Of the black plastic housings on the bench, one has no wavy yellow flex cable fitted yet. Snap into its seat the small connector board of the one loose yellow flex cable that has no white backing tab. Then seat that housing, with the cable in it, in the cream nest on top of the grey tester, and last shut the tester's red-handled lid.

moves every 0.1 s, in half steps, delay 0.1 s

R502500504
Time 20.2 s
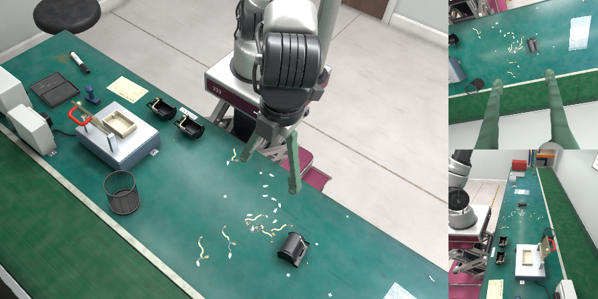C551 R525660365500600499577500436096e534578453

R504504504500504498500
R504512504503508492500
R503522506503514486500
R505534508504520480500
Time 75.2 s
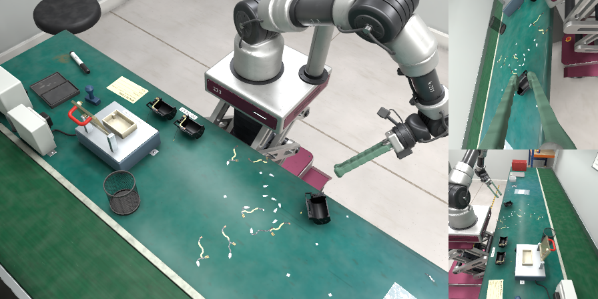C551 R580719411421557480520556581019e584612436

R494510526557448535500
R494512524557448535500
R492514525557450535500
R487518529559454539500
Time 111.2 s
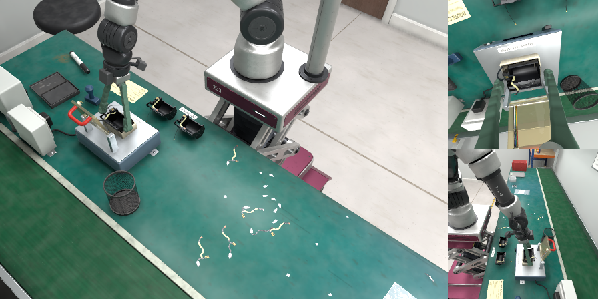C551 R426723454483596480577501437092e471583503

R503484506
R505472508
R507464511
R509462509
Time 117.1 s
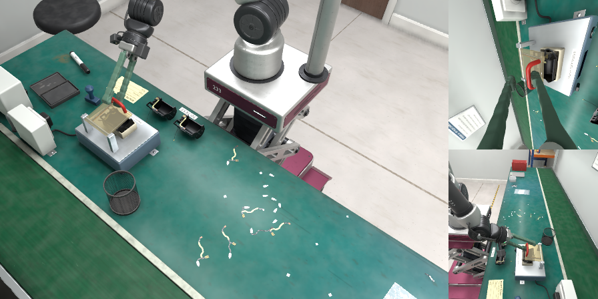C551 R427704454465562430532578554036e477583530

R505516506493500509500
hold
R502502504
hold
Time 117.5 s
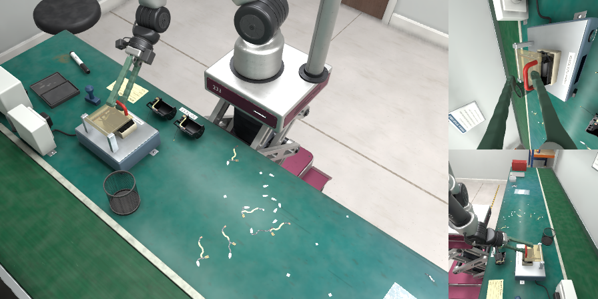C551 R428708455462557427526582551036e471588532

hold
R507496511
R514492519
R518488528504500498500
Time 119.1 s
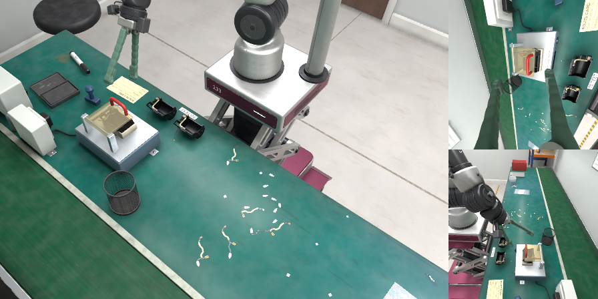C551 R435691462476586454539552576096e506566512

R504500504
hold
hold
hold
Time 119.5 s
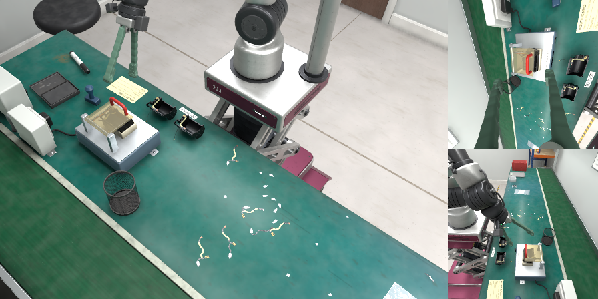C551 R434690463477587456539550577096e507566510

R506502504
R508504505
hold
hold
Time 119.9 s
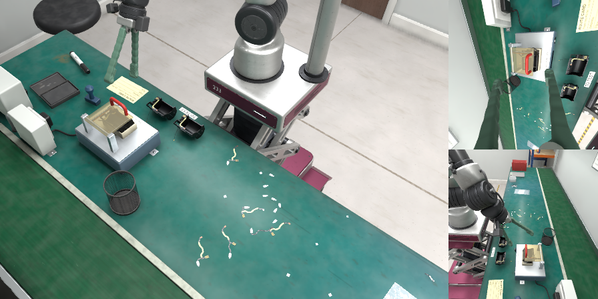C551 R435690463477587456539550577096e507566511

hold
hold
hold
hold
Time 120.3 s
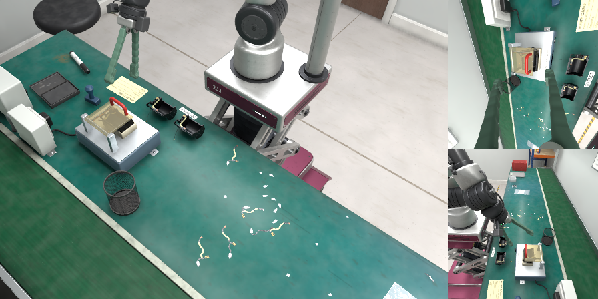C551 R435691463477587456539550577096e507566511

hold
hold
hold
hold
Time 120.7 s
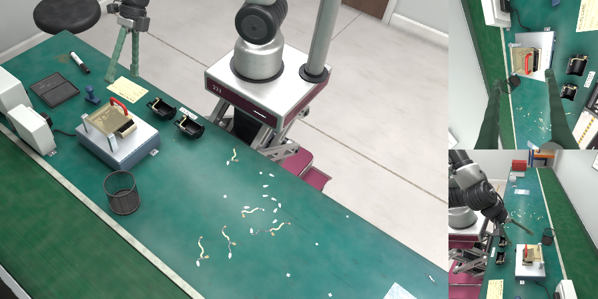C551 R435691463477587456539550577096e507566511

hold
hold
hold
hold
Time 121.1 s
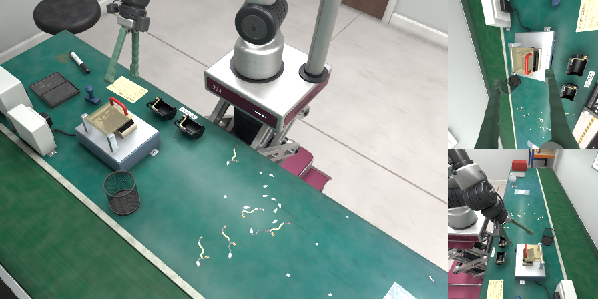C551 R435691463477587456539550577096e507566511

hold
hold
hold
hold
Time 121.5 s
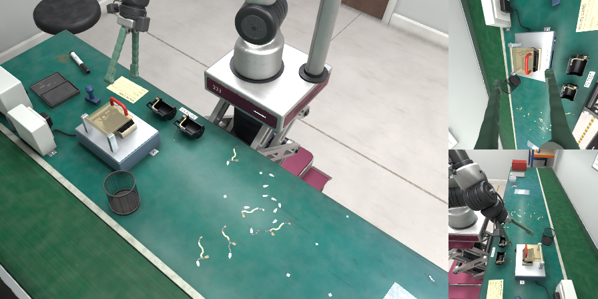C551 R435691463477587456539550577096e507566511

done
